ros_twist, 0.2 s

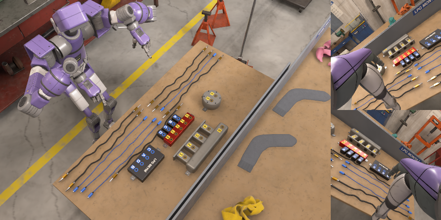R 441 -186 310, 0 0 -100, 100 0 0, 72, tips 15 -12 123, 15 105 124, 6 43 74, -10 40 66. L 453 155 379, 0 0 -100, -100 0 0, 72, tips 15 12 123, 16 -105 124, 6 -43 74, -10 -41 66. Base. Camera 1337 -667 1639, -36 41 -84, 77 64 -3

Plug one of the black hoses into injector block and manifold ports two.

right_twist: {linear: {x: 0.000, y: 0.000, z: 0.000}, angular: {x: 0.00, y: 0.00, z: 0.00}}
right_gripper: {position: 0.071}
right_thumb: {thumb_x: 0.000, thumb_y: 0.000, thumb_z: 0.000}
right_index: {index_x: 0.000, index_y: 0.000, index_z: 0.000}
right_middle: {middle_x: 0.000, middle_y: 0.000, middle_z: 0.000}
right_ring: {ring_x: 0.000, ring_y: 0.000, ring_z: 0.000}
left_twist: {linear: {x: 0.000, y: 0.000, z: 0.000}, angular: {x: 0.00, y: 0.00, z: 0.00}}
left_gripper: {position: 0.072}
left_thumb: {thumb_x: 0.000, thumb_y: 0.000, thumb_z: 0.000}
left_index: {index_x: 0.000, index_y: 0.000, index_z: 0.000}
left_middle: {middle_x: 0.000, middle_y: 0.000, middle_z: 0.000}
left_ring: {ring_x: 0.000, ring_y: 0.000, ring_z: 0.000}
cmd_vel: {linear: {x: 0.002, y: 0.002}, angular: {z: 0.00}}
